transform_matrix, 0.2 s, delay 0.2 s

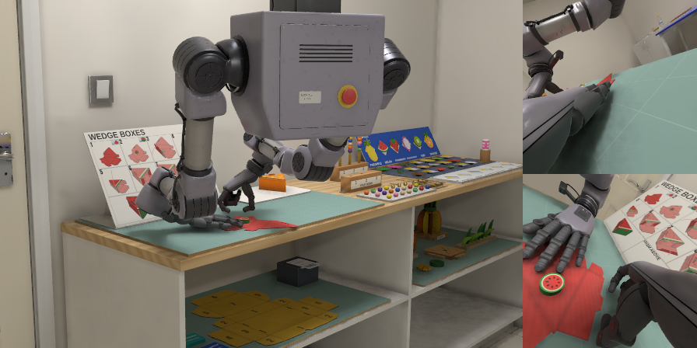R 604 -84 820, 0 0 -100, 36 93 0, 23, tips 16 20 108, 23 73 110, 5 44 75, -11 40 66, -27 37 60. L 475 43 761, -6 -36 -93, 3 93 -36, 30, tips 56 -104 74, 30 -143 97, 5 -154 100, -20 -146 96, -44 -122 85. Base. Camera -1339 707 1297, 90 -40 -17, -41 -91 0
right matrix: -0.931 0.365 -0.003 0.604 0.365 0.931 -0.002 -0.084 0.002 -0.003 -1.000 0.820; gripper: 0.023; thumb: 0.016 0.020 0.108; index: 0.023 0.073 0.110; middle: 0.005 0.044 0.075; ring: -0.011 0.040 0.066; little: -0.027 0.037 0.060
left matrix: -0.998 0.029 -0.060 0.475 0.049 0.931 -0.361 0.043 0.045 -0.363 -0.931 0.761; gripper: 0.030; thumb: 0.056 -0.104 0.074; index: 0.030 -0.143 0.097; middle: 0.005 -0.154 0.100; ring: -0.020 -0.146 0.096; little: -0.044 -0.122 0.085
base: 0.000 0.000 0.000

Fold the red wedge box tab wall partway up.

right matrix: -0.928 0.373 -0.002 0.604 0.373 0.928 -0.002 -0.084 0.001 -0.003 -1.000 0.820; ring: -0.011 0.040 0.067; little: -0.027 0.038 0.060
left matrix: -0.998 0.028 -0.059 0.475 0.047 0.935 -0.350 0.044 0.045 -0.352 -0.935 0.752; gripper: 0.029; middle: 0.005 -0.154 0.101; ring: -0.020 -0.144 0.098; little: -0.043 -0.120 0.088
